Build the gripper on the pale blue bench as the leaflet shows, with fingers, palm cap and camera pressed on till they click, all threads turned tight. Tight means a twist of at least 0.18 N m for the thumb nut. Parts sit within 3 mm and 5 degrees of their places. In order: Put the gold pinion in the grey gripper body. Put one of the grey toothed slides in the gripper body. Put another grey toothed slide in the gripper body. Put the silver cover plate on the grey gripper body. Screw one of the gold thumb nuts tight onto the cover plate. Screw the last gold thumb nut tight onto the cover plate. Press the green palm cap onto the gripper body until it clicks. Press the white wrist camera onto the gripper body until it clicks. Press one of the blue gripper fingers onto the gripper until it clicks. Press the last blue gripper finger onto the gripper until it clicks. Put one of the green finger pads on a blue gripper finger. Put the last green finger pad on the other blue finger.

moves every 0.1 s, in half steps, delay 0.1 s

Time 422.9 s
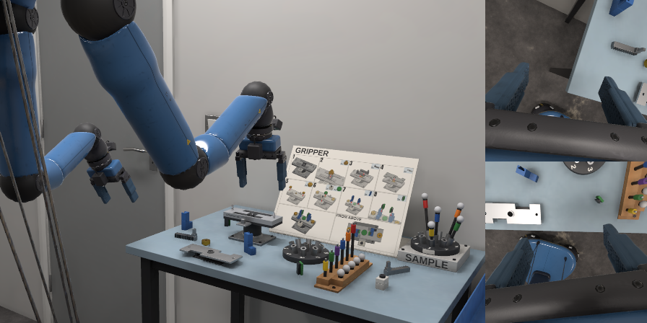C511 R514581595508598515593498463094e472554523 L410608658532588534590484459094e376572561

hold
R500490500508498497500 L501486502504502499500
R501478502517496493500 L505464504512506496500
R503468498531496488500 L514442510519514492500
R505460489546494485500 L526422519526522489500
R507460473558492481500 L546416533532534487500
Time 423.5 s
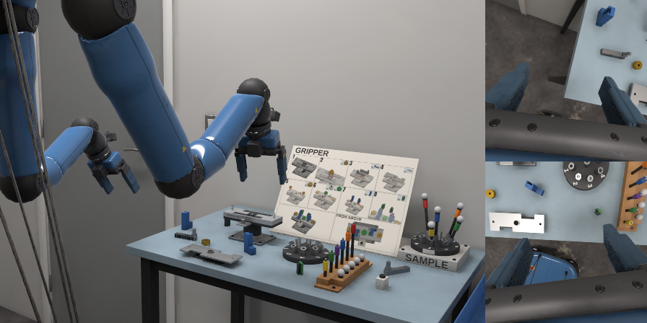C511 R515575595515591538594498466094e468560514 L413596661540581542584486448094e375572561

R511462453565492478500 L572422549534546486500
R512470435565498478500 L589440559531552485500
R512480420560504481500 L598458565528554485500
R511488419542510487500 L601470565524550485500
R509494430520512493500 L598478565518546484500
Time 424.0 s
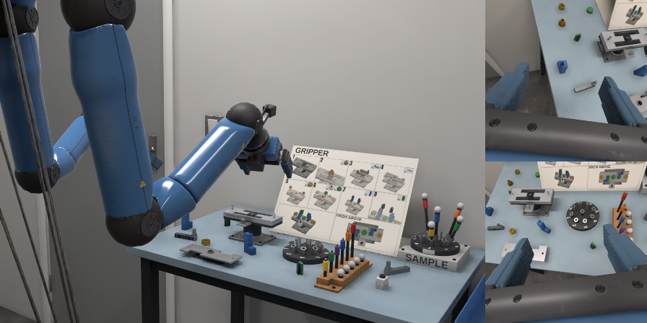C511 R518568576529556578594500465094e450572481 L437581677569562537549497413094e380569581

R506498447506510498500 L588484557514538485500
R506502464502508499500 L575488550509528489500
R505502479500506500500 L556492536504518495500
L536494523500510497500
R499500496 L520496510
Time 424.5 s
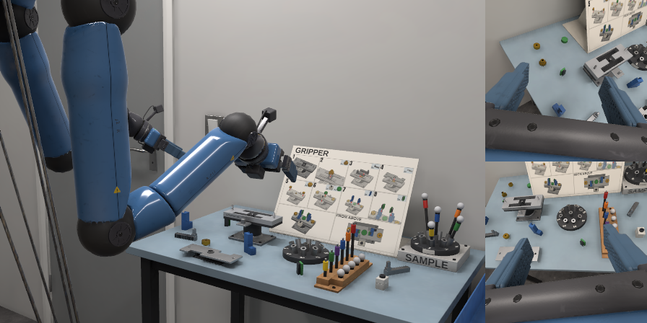C511 R519567568535553577591500459094e444572476 L455578689582553522526500403094e386561600

L507498503
L500500500
hold
hold
B501500500
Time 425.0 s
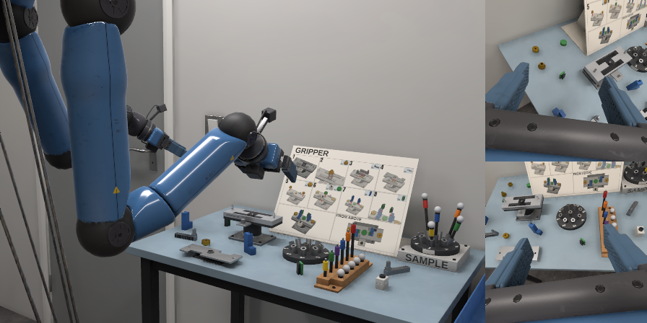C511 R519567567535553577591500459094e444572476 L456577690582553522526500403094e387560601

B505501500
B510501501
B514502501
B518503501
B522504502
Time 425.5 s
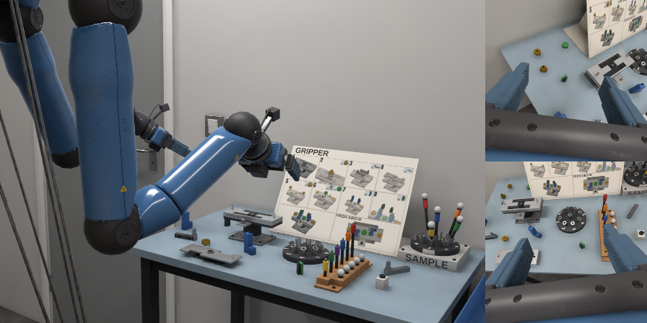C511 R523567572535553577591500459094e448572480 L460577694582553522526500404094e391560606

B526504502
B529504502
B531504502
B533505503
B535505503
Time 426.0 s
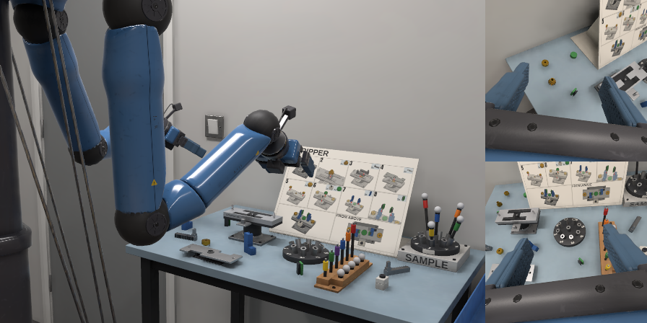C511 R533567585534553578592500460094e459572493 L469577707582553523527500404094e401560618

B536505502
B536505502
B536505503
B535505503
B533505502
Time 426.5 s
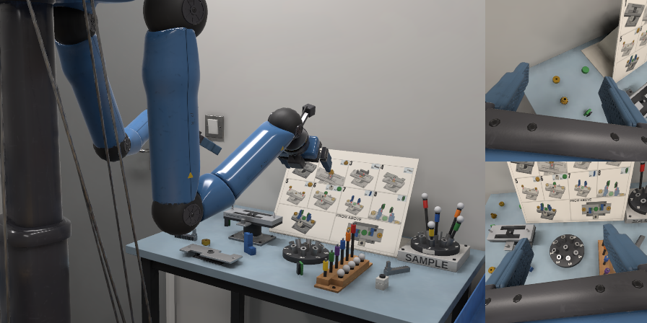C511 R546568602533553578592500461094e473572509 L481578723581553524528500404094e413560633

B530505502
B527504502
B524503502
B521503501
B517502501
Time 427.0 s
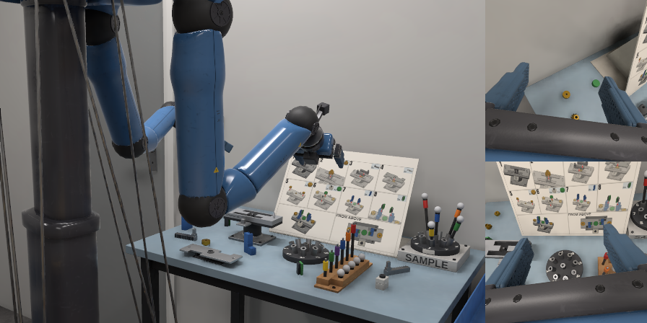C511 R555568614533553578592500462094e483572521 L489578735581553524529500404094e422560644

B513502501
B508501501
hold
hold
hold
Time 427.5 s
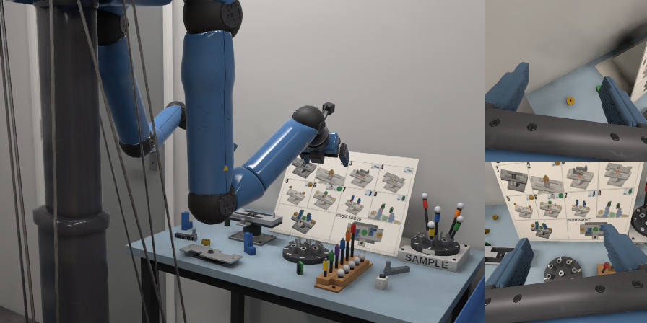C511 R558568618532553578592500462094e485572523 L491578738581553525529500404094e424560647

hold
hold
hold
hold
hold
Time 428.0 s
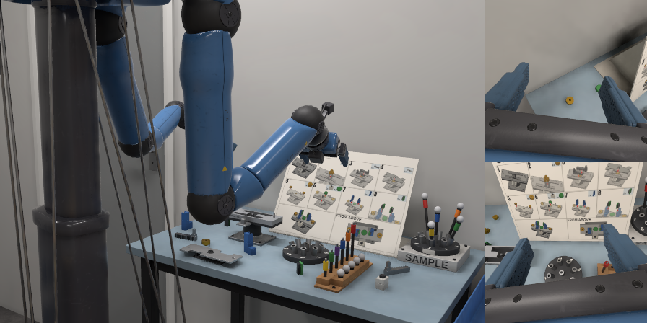C511 R558568617532553578592500462094e485572523 L491578738581553525529500404094e424560647

hold
L490498483500498500460
L482506464500494503460
L486532446497488507460
L497560434495484511500
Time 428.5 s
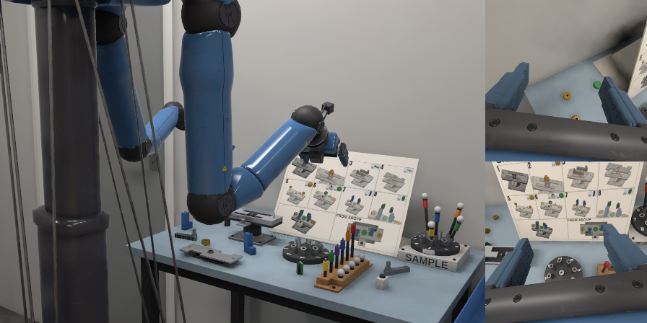C511 R557567617532553578592500462094e485572523 L488581731578555528534500406093e423565639

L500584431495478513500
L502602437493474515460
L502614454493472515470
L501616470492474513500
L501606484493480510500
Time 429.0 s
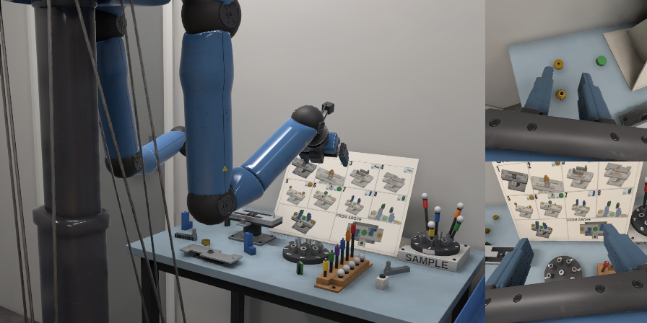C511 R557567617532553578592500462094e485572523 L489609716562567541555500416034e420570619

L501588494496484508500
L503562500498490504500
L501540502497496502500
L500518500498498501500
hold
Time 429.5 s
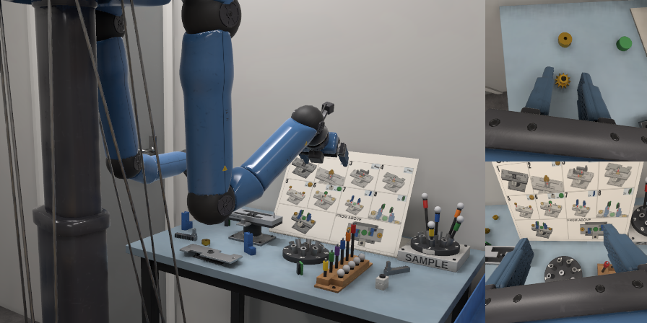C511 R557567617532553578592500462094e485572523 L489625716556571544562500421034e421570620

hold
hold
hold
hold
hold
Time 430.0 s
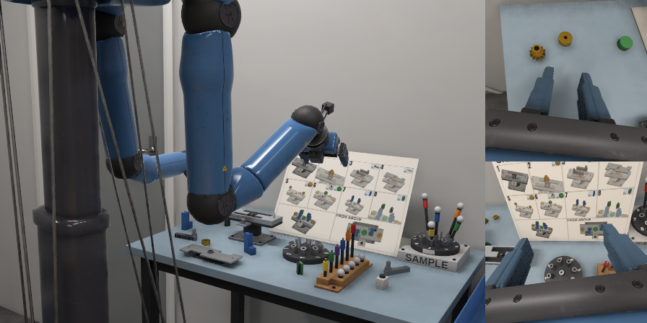C511 R557567617532553578592500462094e485572523 L489625716556571544562500421034e421570619

hold
L501498522502498499500
L505498548503496498500
L506498574504492495500
L508502590505488494500
